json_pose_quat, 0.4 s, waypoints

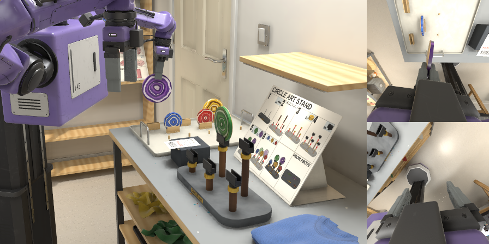R 335 -255 430, 0 0 -100, 0 -100 0, 94. L 175 569 261, -13 -5 -99, 40 -92 -1, 9. Base. Camera 707 -1243 665, -22 93 -30, 97 23 0
{"right": {"position": [0.335, -0.255, 0.430], "rotation": [0.001, 1.000, 0.000, 0.000], "gripper": 0.094}, "left": {"position": [0.175, 0.569, 0.261], "rotation": [0.011, 0.977, 0.202, -0.067], "gripper": 0.009}, "base": [0.000, 0.000, 0.000]}

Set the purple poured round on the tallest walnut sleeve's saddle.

{"right": {"position": [0.336, -0.255, 0.429], "rotation": [0.000, 1.000, 0.000, 0.000]}, "left": {"position": [0.237, 0.446, 0.279], "rotation": [0.004, 0.996, 0.064, -0.068], "gripper": 0.000}}
